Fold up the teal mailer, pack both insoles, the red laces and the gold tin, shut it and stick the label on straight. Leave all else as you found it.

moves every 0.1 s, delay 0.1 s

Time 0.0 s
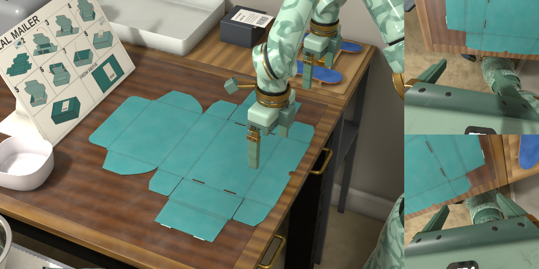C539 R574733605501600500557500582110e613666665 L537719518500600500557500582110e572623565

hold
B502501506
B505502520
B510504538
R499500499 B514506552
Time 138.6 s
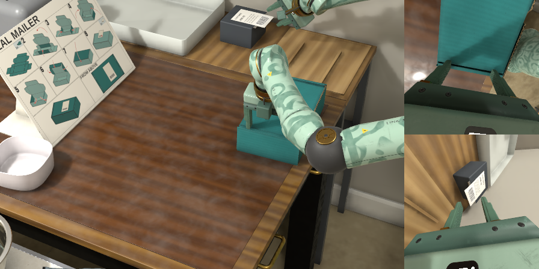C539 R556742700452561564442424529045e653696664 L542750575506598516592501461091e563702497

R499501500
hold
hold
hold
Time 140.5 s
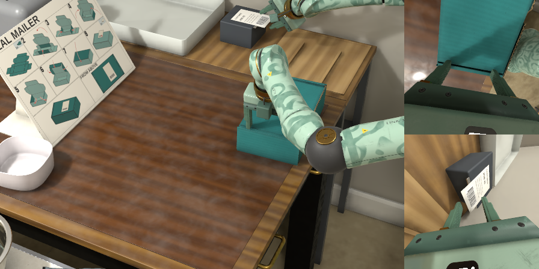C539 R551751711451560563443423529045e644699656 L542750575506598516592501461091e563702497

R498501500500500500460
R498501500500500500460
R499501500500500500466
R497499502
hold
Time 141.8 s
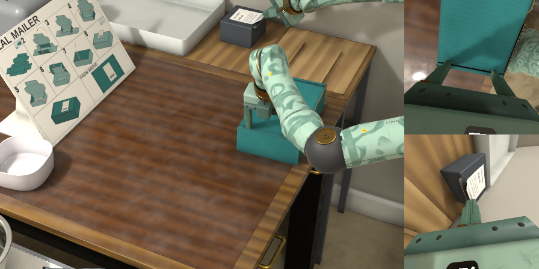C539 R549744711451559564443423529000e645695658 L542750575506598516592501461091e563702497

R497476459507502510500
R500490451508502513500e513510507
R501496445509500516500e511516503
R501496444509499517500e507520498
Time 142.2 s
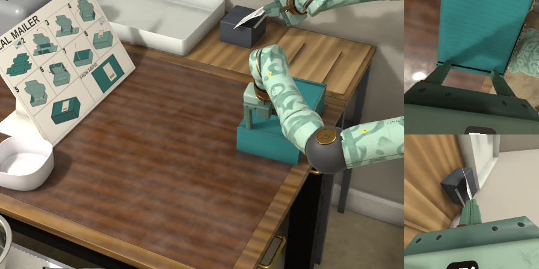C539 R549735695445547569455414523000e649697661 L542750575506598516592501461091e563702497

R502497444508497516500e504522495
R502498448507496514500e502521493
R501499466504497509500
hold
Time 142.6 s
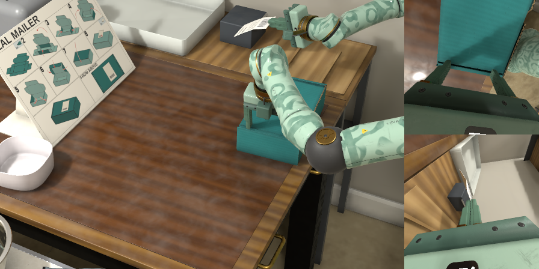C539 R550733672434526571475404512000e652705660 L542750575506598516592501461091e563702497

hold
R499501500
R499500496
R502499479499500498500
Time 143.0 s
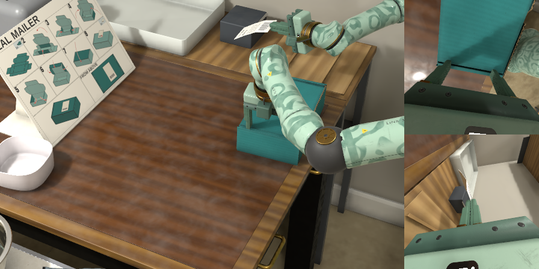C539 R551733669433523570478403510000e652706659 L542750575506598516592501461091e563702497

R506498461498500495500
R508498450498500494500
R507498448497500494500e486512482
R507498448497500493500e485512479
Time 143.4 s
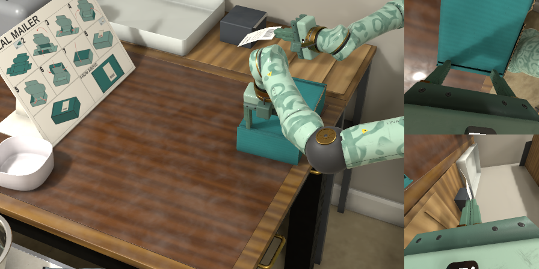C539 R553732655434528570473405512000e650710656 L542750575506598516592501461091e563702497

R507497448497500493500e484515475
R508498448497499493500e485517472
R508498448497499493500e485518468
R508498448497499493500
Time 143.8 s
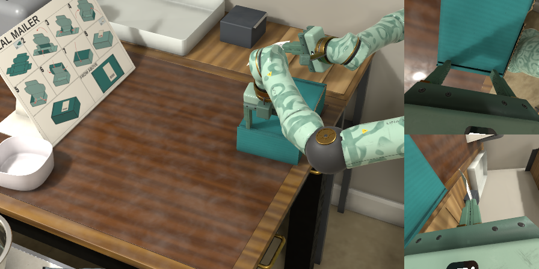C539 R557730634436537568464408516000e644716646 L542750575506598516592501461091e563702497

R508498448497498493500
R508498448496497493500
R507497452497498494500
R504498470498499497500
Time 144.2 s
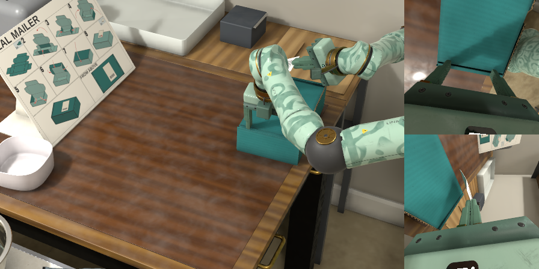C539 R561729612438546564454413519000e639724630 L542750575506598516592501461091e563702497

R501500489
R499501500
hold
hold
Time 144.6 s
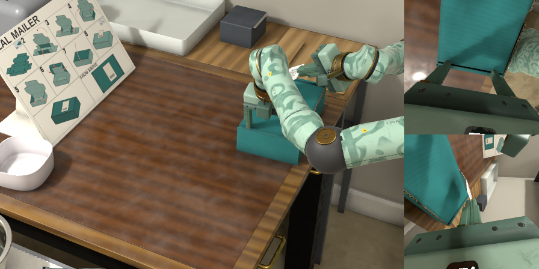C539 R563728604439549562452415520000e638727623 L542750575506598516592501461091e563702497

R497511500501500501500
R497521499e501497508
R501524497501499501500e504501507
R506521496e507506503
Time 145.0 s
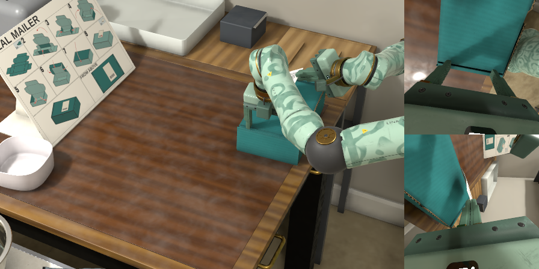C539 R562733604439548563453414519000e638726624 L542750575506598516592501461091e563702497

R508521496e508509501
R508521497e507508500
R506521497
R505519497
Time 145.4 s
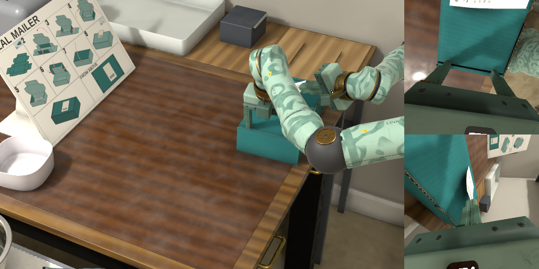C539 R565741602438547563453414518000e641729625 L542750575506598516592501461091e563702497

R502512499
R500505500500500500514
hold
hold
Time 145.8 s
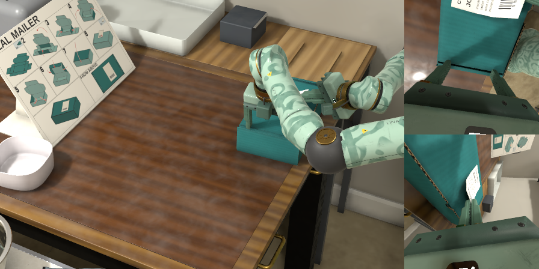C539 R567746602438547562453413518014e643731625 L542750575506598516592501461091e563702497

hold
hold
hold
R501500500499500499500
R506496497498500496500
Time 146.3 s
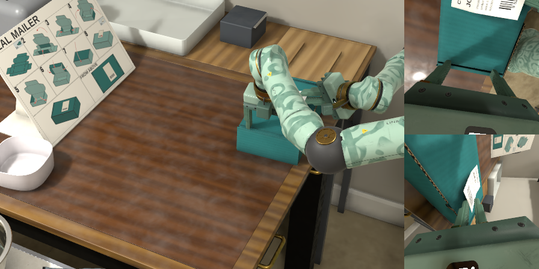C539 R567746602438547562453413518014e643731625 L542750575506598516592501461091e563702497

R510491496496500492497
R499489501492500485500
R483490507487498480500e484488491
R469498512483495481500
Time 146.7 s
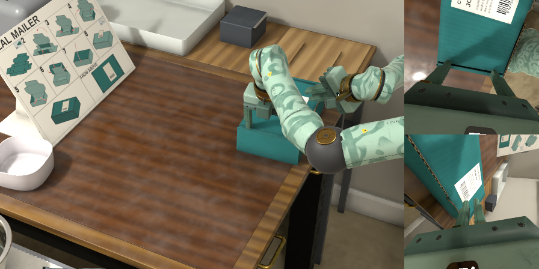C539 R569743601444558559444421523011e643733622 L542750575506598516592501461091e563702497

R462504516481493485495
R458508518480491487500
R458508518480489490495
R463513515483489493500
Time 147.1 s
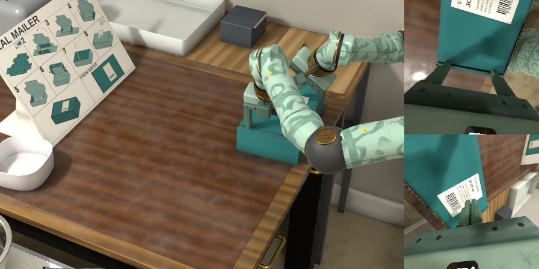C539 R555744607457583537424445534002e634720625 L542750575506598516592501461091e563702497

R471519513488491496500
R482519508493495498500
R492514504
hold
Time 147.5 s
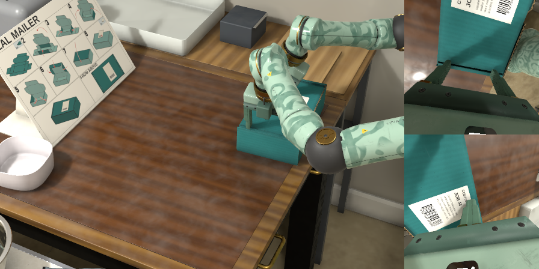C539 R543750612462591516415459534000e630713627 L542750575506598516592501461091e563702497

hold
R499502500
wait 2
R498503500
R498503501
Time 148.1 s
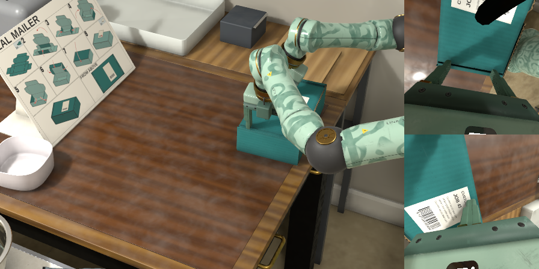C539 R542751612461591516416458534000e630714627 L542750575506598516592501461091e563702497

hold
R498503501
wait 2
R500503500
R507504497
R516504493
R522504491
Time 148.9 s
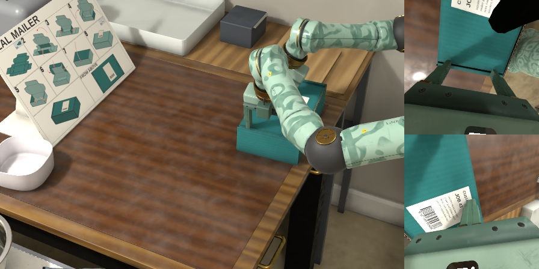C539 R544751611461591516416458534000e631714627 L542750575506598516592501461091e563702497

R523504491
R522505491
R522505491
R523505491
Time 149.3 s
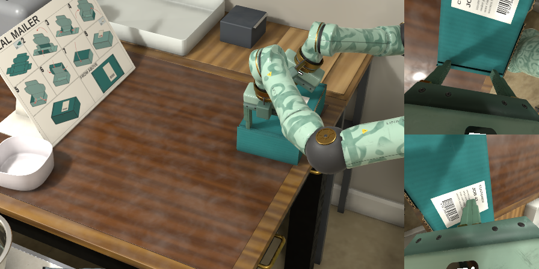C539 R553752607460590516416457534000e636720630 L542750575506598516592501461091e563702497

R523505491
R522505491
R521505491
R514505494
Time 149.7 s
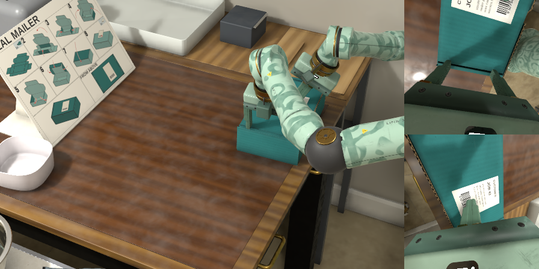C539 R562752604460590516416457533000e641725632 L542750575506598516592501461091e563702497

hold
R502504499
hold
hold
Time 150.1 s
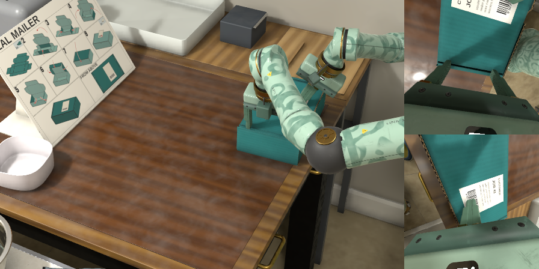C539 R565752603460590516416457534000e642727632 L542750575506598516592501461091e563702497

R506484507503500506512 L501491498
R513466515506500513540 L501473495
R522461527507500517529 L502462485
R530469535507500517530 L505465473
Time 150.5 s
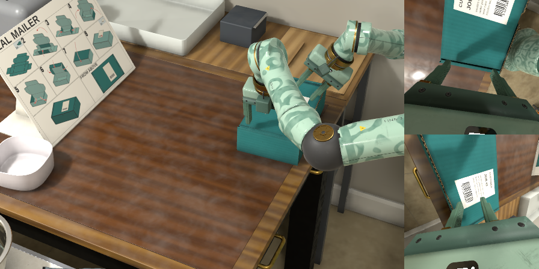C539 R568744607450584520422446531041e645727636 L542743573507599516592499461092e562699496

R533475539507500516500 L505473463
R531478538507501514500 L504479459
R520486524504501509500 L505480457
R508494510502500504500 L505482459500500499500
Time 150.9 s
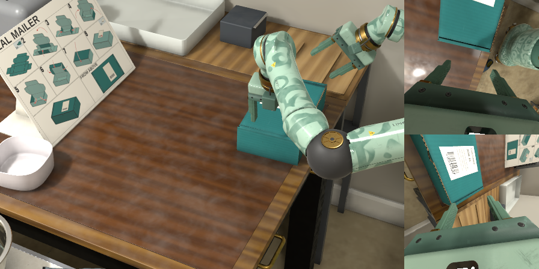C539 R580733622433569527436428526070e661728651 L544732558507599515592500461092e561692483

L503489473
L501496490
L501499499
hold
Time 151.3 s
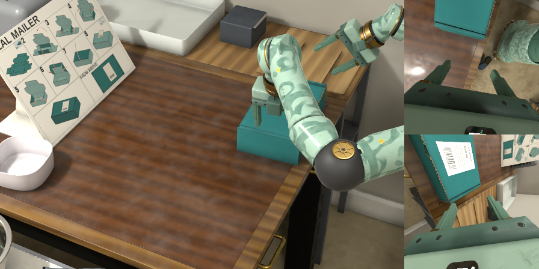C539 R581733623432568527437426525070e665727653 L545728549507598516592499461092e563689472

R501500499
hold
L500501500
hold
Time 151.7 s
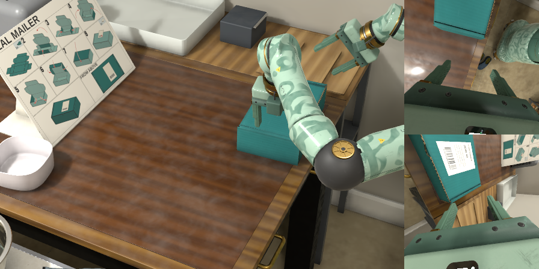C539 R581733623432568527437426525070e665727653 L546728549508599516592499461092e563689472

hold
hold
hold
hold
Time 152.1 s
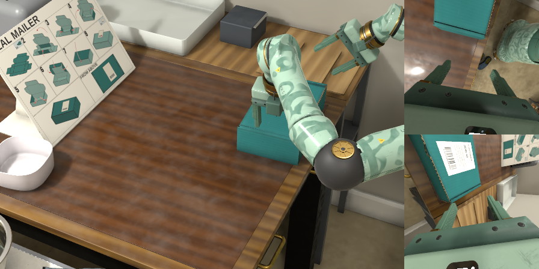C539 R581733623432568527437426525070e665727653 L545728549508599515592499461092e563689472

hold
hold
hold
hold
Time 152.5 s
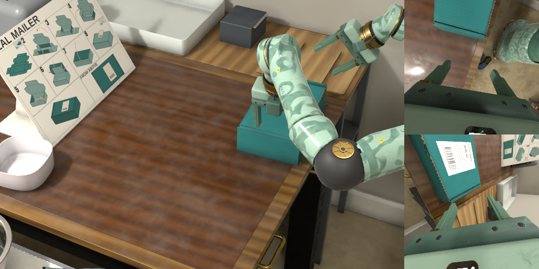C539 R581733623432568527437426525070e665727653 L545728549508599515592499461092e563689472

done
